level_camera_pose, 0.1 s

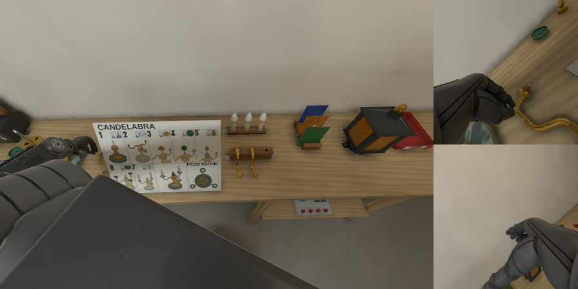R 453 60 190, -51 52 69, 79 -3 61, 81, tips 13 -10 103, 18 89 104, 3 90 105, -11 90 102, -24 88 86. L -530 690 409, -1 100 2, 3 2 -100, 0, tips 13 -34 104, 20 -44 106, 5 -42 106, -8 -34 55, -18 -33 50. Base. Head 26 57. Camera 1540, 0 84 54, 100 0 0
R613515298449552569579497561081t500500500i500500500m500500500r500500500l500500500 L368672352499600502503502400000t500500500i500500500m500500500r500500500l500500500 B500500500 E500500

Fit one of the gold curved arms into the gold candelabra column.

R613515297449552569579497561081 Lt500492497i499504498m500505497r500500499l500500499
